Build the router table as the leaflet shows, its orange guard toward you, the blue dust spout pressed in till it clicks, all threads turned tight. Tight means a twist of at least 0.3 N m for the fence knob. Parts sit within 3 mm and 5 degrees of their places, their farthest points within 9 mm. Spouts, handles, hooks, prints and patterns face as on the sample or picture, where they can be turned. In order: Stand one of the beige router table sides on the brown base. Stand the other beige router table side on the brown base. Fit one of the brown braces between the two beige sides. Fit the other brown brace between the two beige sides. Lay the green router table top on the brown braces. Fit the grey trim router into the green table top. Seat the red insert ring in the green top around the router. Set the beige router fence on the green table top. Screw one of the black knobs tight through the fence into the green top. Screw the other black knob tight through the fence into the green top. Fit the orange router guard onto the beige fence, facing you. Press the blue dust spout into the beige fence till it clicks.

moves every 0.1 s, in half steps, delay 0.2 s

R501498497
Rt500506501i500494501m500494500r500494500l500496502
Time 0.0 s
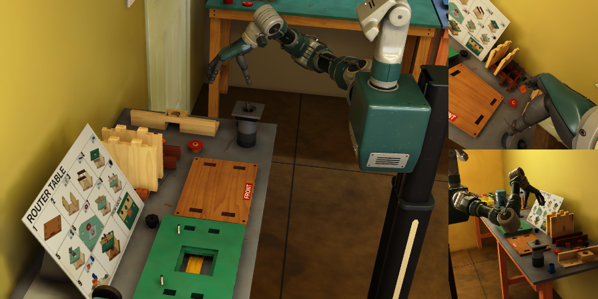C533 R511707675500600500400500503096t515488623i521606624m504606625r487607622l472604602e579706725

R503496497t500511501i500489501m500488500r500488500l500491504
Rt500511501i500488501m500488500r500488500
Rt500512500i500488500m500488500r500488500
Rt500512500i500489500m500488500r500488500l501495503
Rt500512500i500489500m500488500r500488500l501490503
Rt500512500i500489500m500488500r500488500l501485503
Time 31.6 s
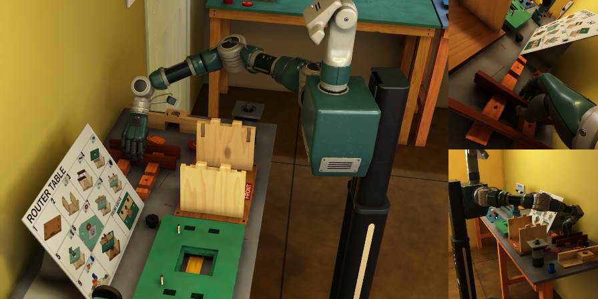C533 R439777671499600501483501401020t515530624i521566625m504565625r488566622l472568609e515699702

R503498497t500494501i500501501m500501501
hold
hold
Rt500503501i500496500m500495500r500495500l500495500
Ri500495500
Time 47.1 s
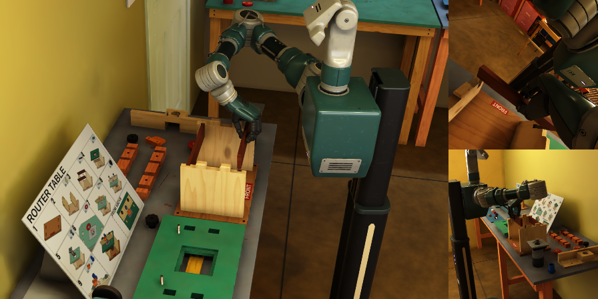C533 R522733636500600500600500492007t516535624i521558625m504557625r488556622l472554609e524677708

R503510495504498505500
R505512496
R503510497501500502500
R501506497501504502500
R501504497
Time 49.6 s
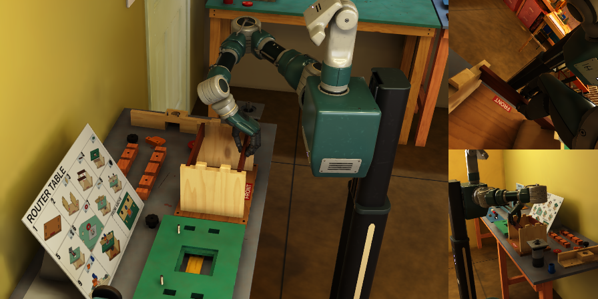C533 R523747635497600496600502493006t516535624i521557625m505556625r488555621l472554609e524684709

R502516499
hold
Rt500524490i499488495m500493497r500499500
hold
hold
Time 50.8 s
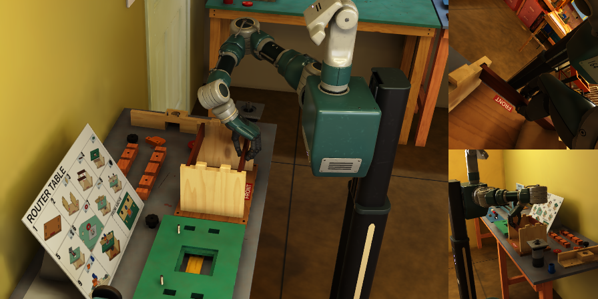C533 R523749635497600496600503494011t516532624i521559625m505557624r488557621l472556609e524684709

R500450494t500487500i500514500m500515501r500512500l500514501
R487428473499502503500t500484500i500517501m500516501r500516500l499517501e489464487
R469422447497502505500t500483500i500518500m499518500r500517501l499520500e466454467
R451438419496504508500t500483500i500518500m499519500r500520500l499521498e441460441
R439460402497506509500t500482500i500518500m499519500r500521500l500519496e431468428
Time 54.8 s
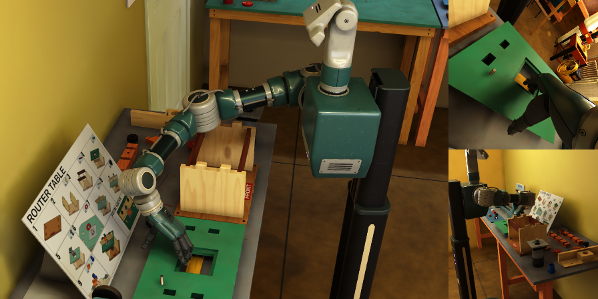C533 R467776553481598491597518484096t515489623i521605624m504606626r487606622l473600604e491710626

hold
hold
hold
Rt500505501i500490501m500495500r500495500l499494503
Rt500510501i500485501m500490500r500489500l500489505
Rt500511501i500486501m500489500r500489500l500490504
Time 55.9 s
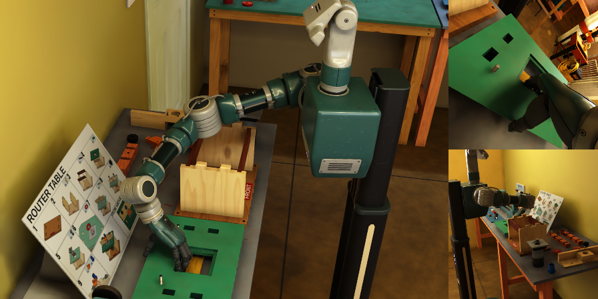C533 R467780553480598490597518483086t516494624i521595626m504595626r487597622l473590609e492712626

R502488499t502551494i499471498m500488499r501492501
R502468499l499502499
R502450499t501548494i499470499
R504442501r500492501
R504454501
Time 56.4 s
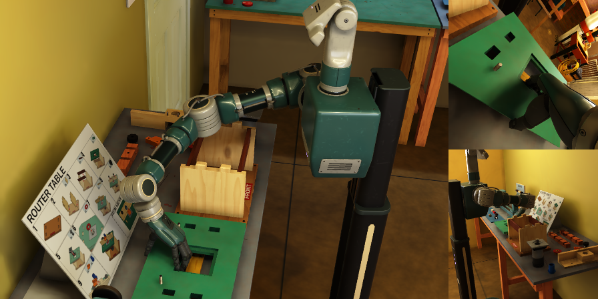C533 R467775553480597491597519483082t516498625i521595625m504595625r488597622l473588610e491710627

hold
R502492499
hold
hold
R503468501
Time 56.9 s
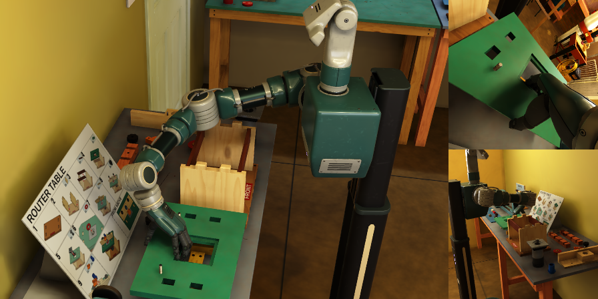C533 R467770553479597491597519483082t516498624i521595625m504595625r487597622l473588610e490708628

R503438501e492464501
R503408501499500496500
R503396503
R504390513
R507394529e495450531
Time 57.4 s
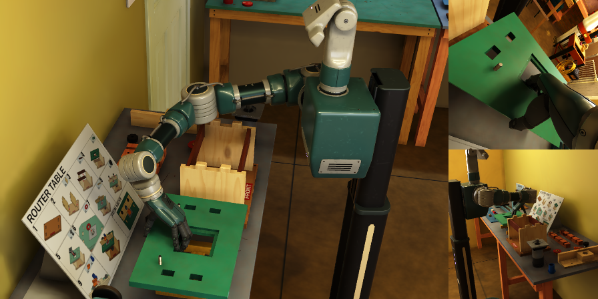C533 R467757553480597490597518483082t516498624i521595625m504595625r487597622l473588610e489699629

R510404551t500547494i500470499r501492501e493450550
R514414569499498498500e498458568
R516432585e501474584
R519444593e509482594
R521456598497500497500e513484601
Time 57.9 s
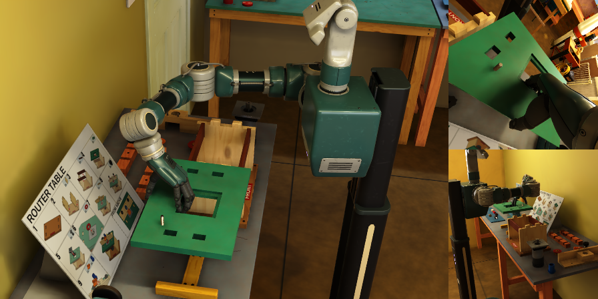C533 R469733564480597490597518484082t515498624i521595625m504595625r487598622l473588610e488688644

R523470604
R521474605
R523486606
R523490604e537508595
R523494604499498496500e542504592
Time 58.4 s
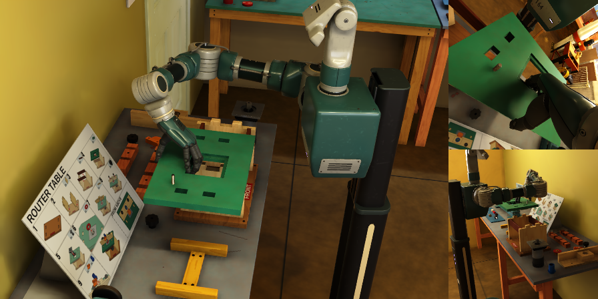C533 R474724590480597488597518483082t515498624i522595625m504595625r488598622l473588609e493687670

R523502604e547506588
R523506604e553514586
R523510604499500498500e561514586
R523514604e563516579
R521522600e565518572
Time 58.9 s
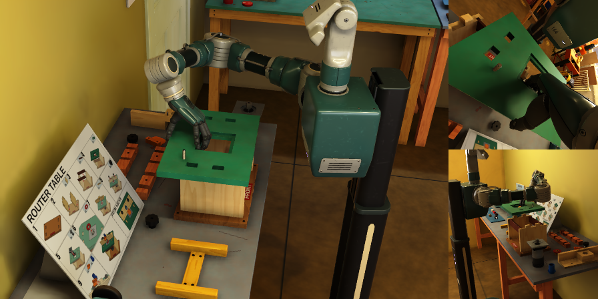C533 R480725618481597487597517484082t515498624i522595625m504595625r488598622l473588609e507689693

R519526593e564512564
R515534569
R511532543t502547495
R507520517
R503506503
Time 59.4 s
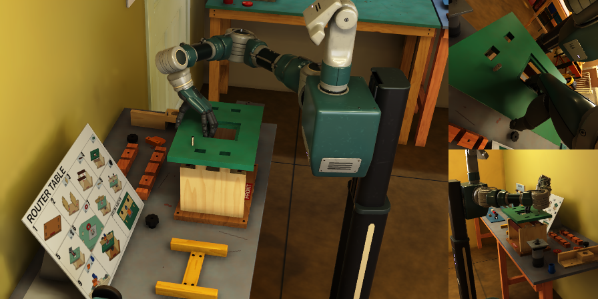C533 R484732640480597486597518484082t515498624i522595625m504595625r488598622l473588609e521692707

hold
hold
R501496497499500496500
hold
R503500497
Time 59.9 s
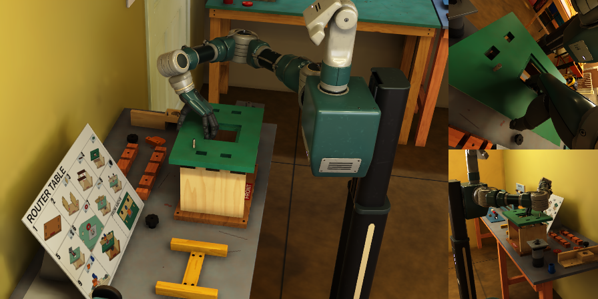C533 R485734642480597487597517484082t515498624i522595625m504595625r488598622l473589609e521693707

R508506498499502498500
R510512497499504496500t503547495r500492501
R508512498
R503510497
R501508497
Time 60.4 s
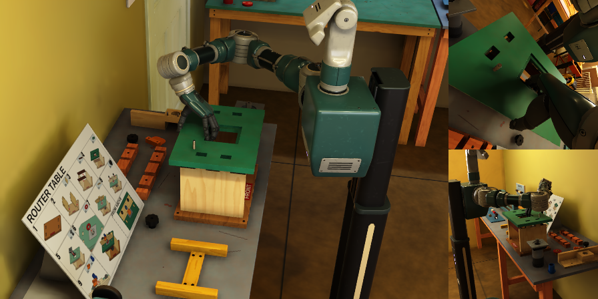C533 R485737642481597486597516482082t515498624i522595625m504595625r488598622l473589609e522694708

R501510497
R504512499
R504512499
R503514497
R503514497
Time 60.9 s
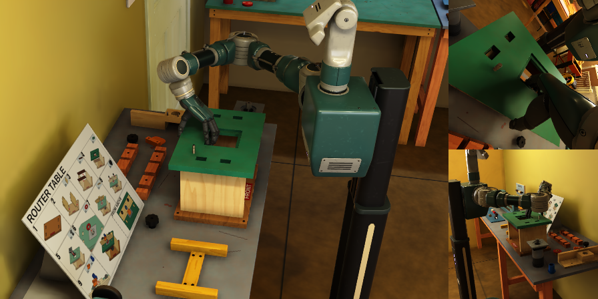C533 R485740642482597486597516483082t515498624i522595625m504594625r488598622l473589609e522696708

R503516497
R503516497
R503516497
R501518497
hold
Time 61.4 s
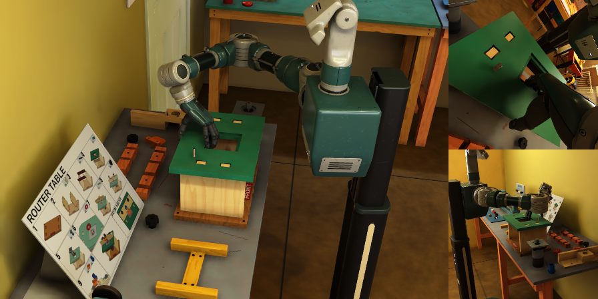C533 R485743642481597486597516483081t515498624i522594625m504593625r488597622l473589609e522697708

R503514497t503549495i499473500r500494500
hold
hold
R503506497500500500500t501525501i499486501m500495500r500497501
R503498497t500499500i500499500m500499500r500500501l500499500
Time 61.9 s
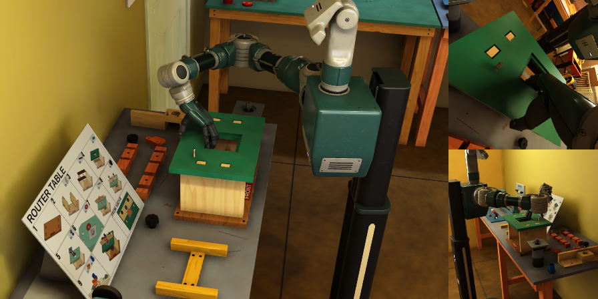C533 R485744642482597485597515482080t515499624i522594625m504592625r488598621l473591609e522697708

R503496497t500499500i500501500m500501500r500501500l500501500
R501496497502500499500t500499500i500501500m500502500r500501500l500503499
Rt500500501i500501500m500502500r500502500
R501496497t500499500i500502500m500502500r500503500l500504498
R503482497t500494499i499505501m500508500r500507500l500511495
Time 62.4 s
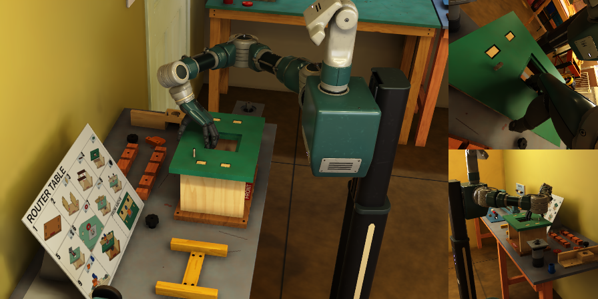C533 R485743642483597485597515483086t515495624i522597624m504595625r487599622l473591609e522697708

R504464499t500491498i499510499m500513499l499512494
R502446499t500493499i499507499m500513499l499510495e498474501
R502438499t500498500i500503500m500505500l499505497
R501444497i500499500m500499500
R501458497
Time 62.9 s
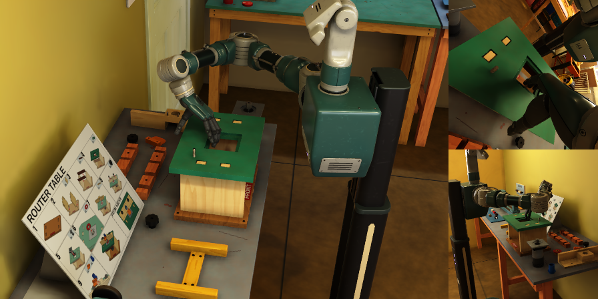C533 R485735642482597485597515483096t515486622i521607624m504609625r487606622l473601604e522693708

R501480497m500498500
R501492497t500501500
hold
hold
hold
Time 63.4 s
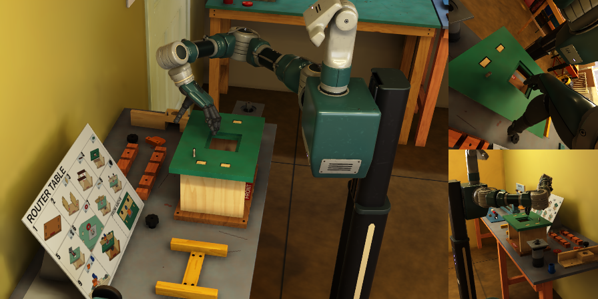C533 R485728642483597485597515483096t515488623i521606624m504607625r487607622l472601604e521691707

hold
hold
R503500497
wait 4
Ri499500500m500496500
Ri498500500m500476497r500484501l500498501
Ri496500500m501449480r500455492l502472505
Ri495500500m502445457r502438464l506444490
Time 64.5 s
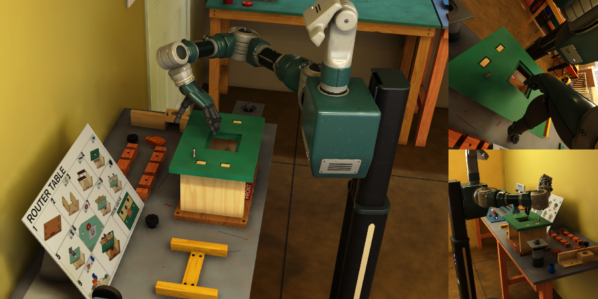C533 R485728641483597485597515483095t515488623i520606624m504590624r487596623l473599605e521691707

Rm501466457r503453447l507443461
Rm501488474r502480459l503468454
Rl501494469
Rm501499495l500501490
Rr500500498
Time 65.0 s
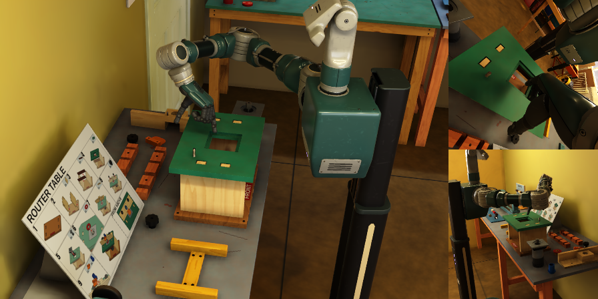C533 R485728641483597485597515483072t515488623i515606624m506544578r490539571l478538563e521691707

Rm500500497r500500498l501500498 B499499499
Rr500500498 B496493492
Rr500500498 B491482480
Rl500500499 B485469467
B481461459
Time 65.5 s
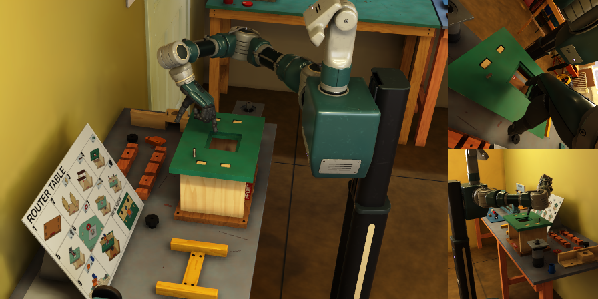C533 R487728645482597486597515481072t515488623i515606624m506544574r490539568l479538561e525691711

Rr500501499l500501499 B479459456
B481462458
Rr500501499 B485470466
B491481479
hold
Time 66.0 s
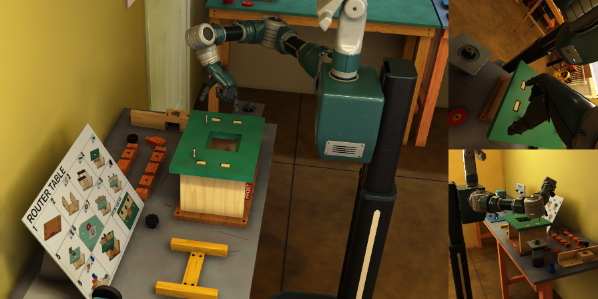C533 R506728680480597488593515467072t515488623i515606624m506544574r490540567l479539560e552691738

hold
hold
hold
hold
hold
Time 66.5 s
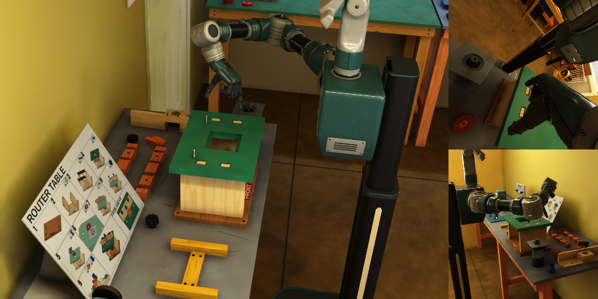C533 R507728681480597488593515466072t515488623i515606624m506544574r490540566l479539560e554691740

hold
hold
hold
R504496499t500502501
R512488511501504497500t500512502i500494502
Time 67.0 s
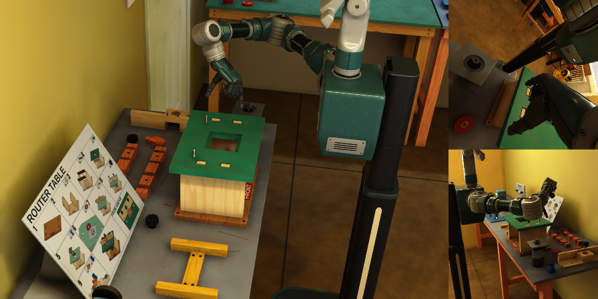C533 R507728682480597488593515466072t515488623i515606624m506544574r490540566l479539560e554691740

R521480527503512495500t500517502i500489502
R537488551507526487500i500488501
R552504572509538481500t500510500i500489500
R562522583509544474500t500509499i500490499
R562534583509544474500t500511500i500489500
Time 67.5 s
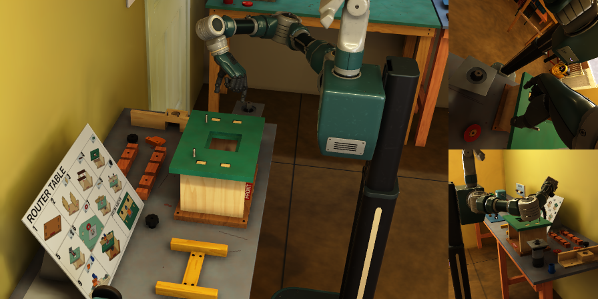C533 R516727694489599495585507448045t515507625i515590626m506544574r490540566l479539560e564691744

R556544577507532481500t500511500i500488500
R548550566503516491500t500510500i500488500
R535548545t500509500i500488500
R521540527t500498500i500499500
R509524510t501510498i501488498m500500498r500500498l500500499
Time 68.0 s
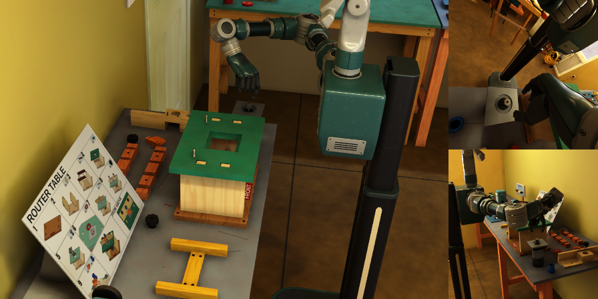C533 R529739711500600499574500433021t515522625i515572625m506543574r490540566l479539560e583694749

Rt500501500i500497500m501500500r500500499l500499500
Rt500504500i500497500m500500501
Rt500511498i501490498m500500499l500500499
Rt499501500i499500500m499500500r500500501l500501500
Rt500508498i500492498m500500499r500500499l500501499
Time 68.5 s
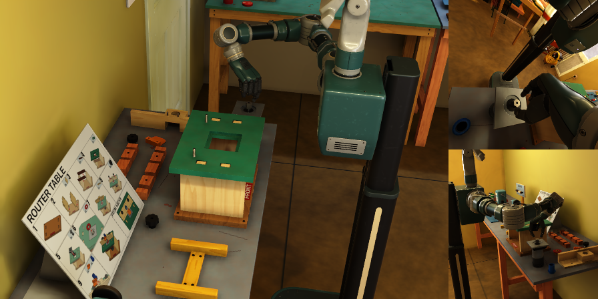C533 R529741712499600500574500433013t515527624i516566625m506543574r490540565l479539559e585694749

Rt500495501i499506501m500500501r500500501l501500501
R499498496t500496501
Rr500500501
hold
hold
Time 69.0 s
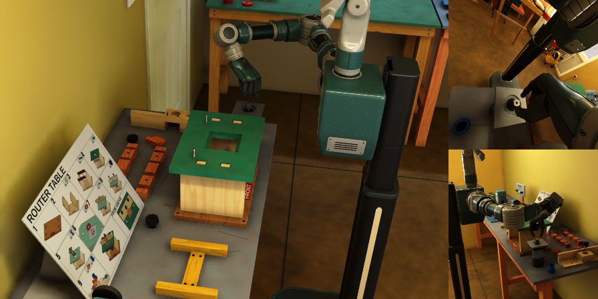C533 R529741712499600500574500433014t515526624i515567625m506543574r490540566l479539560e584694749

R504514499500502500500
R504530501
R504538501500502500500
R504534499
R503520497
hold
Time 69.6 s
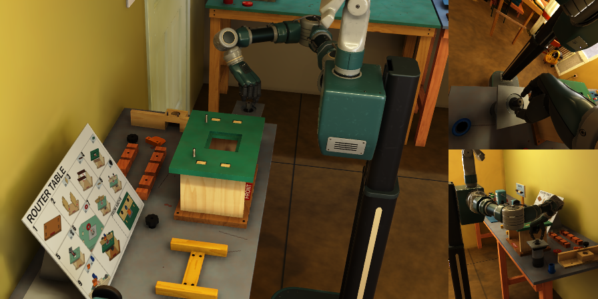C533 R529747713500600500573500432015t515526625i515568625m506543574r490540566l479539560e585695749

R501500497
hold
Rt500504500i500499500
Rt500506500i500497500
Rt500506500i500496500
Rt500505500
Rt500505500i500496500
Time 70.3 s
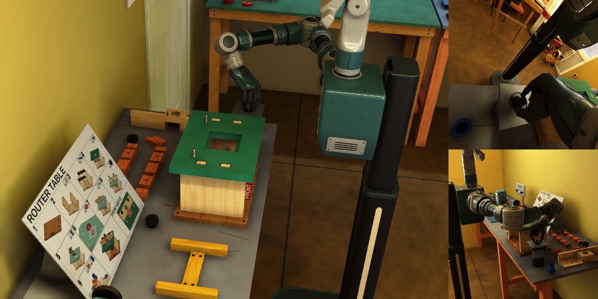C533 R530748713500600499573500432010t515530625i515566625m506543574r490540566l479539560e585696749

Rt500503500i500496500
Rt500500499i500496500
Rt501510497i501493498r500500499
Rt503527490i504478491m500500497r500500497l500500498
Rt505540480i507465481l500500497
R501498497t506543476i508462478m500500497r500500497
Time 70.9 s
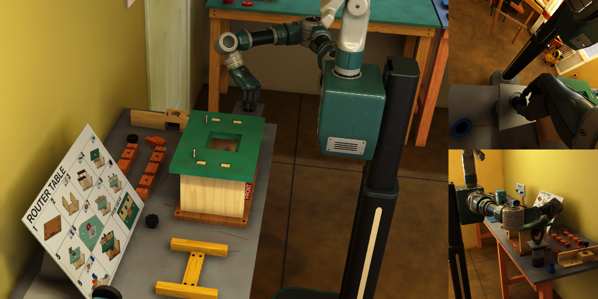C533 R529748713499600500573500432005t515533624i516562625m506543574r490540566l479539560e585696749

R501492497i507461477m500500497r500500497l501500497
R501486497m500500497r500500497
R501480496i508461477m500500497r500500497l501501498e501488502
R503470495m500500497r500500497l500500498
R503460495
